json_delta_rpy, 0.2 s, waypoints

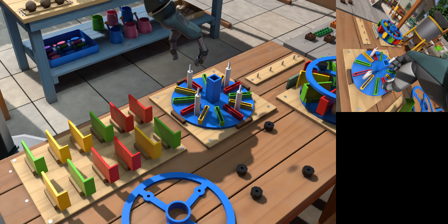R 785 23 157, -1 2 -100, 100 -2 -1, 49, tips 15 15 125, 22 79 126, 4 79 126. Base. Camera 965 -835 680, -20 74 -64, 96 26 0

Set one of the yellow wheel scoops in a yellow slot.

{"arm": {"position": {"x": -15.2, "y": -104.6, "z": 2.8}, "rotation": {"roll": -0.6, "pitch": 1.9, "yaw": -3.0}, "grip": 1.00, "thumb": {"thumb_x": 0.0, "thumb_y": -26.0, "thumb_z": -1.0}, "index": {"index_x": 0.0, "index_y": 25.0, "index_z": -1.3}, "middle": {"middle_x": 0.0, "middle_y": 24.5, "middle_z": -0.3}}}
